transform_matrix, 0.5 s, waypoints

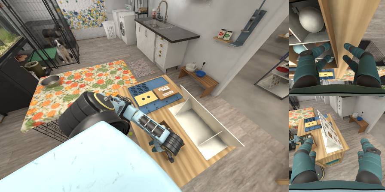R 476 -287 391, 47 73 -49, 84 -55 -2, 112, tips 19 -66 131, 19 66 131, -19 66 131, -19 -66 131. L 268 147 73, 4 32 -95, -98 21 3, 31, tips 18 24 131, 19 -24 131, -19 -24 131, -19 24 131. Base. Head 52 49. Camera 101 60 707, 41 52 -75, 78 -62 0
right matrix: 0.279 0.838 0.468 0.476 0.404 -0.545 0.735 -0.287 0.871 -0.016 -0.490 0.391; gripper: 0.112; thumb: 0.019 -0.066 0.131; index: 0.019 0.066 0.131; middle: -0.019 0.066 0.131; ring: -0.019 -0.066 0.131
left matrix: -0.208 -0.978 0.036 0.268 -0.924 0.208 0.320 0.147 -0.320 0.033 -0.947 0.073; gripper: 0.031; thumb: 0.018 0.024 0.131; index: 0.019 -0.024 0.131; middle: -0.019 -0.024 0.131; ring: -0.019 0.024 0.131
base: 0.000 0.000 0.000
head: 0.899 0.852

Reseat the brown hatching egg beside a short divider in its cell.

right matrix: 0.278 0.838 0.469 0.476 0.404 -0.545 0.735 -0.286 0.871 -0.015 -0.490 0.391
left matrix: -0.214 -0.976 0.037 0.274 -0.924 0.214 0.317 0.151 -0.318 0.034 -0.948 0.074; ring: -0.019 0.025 0.131
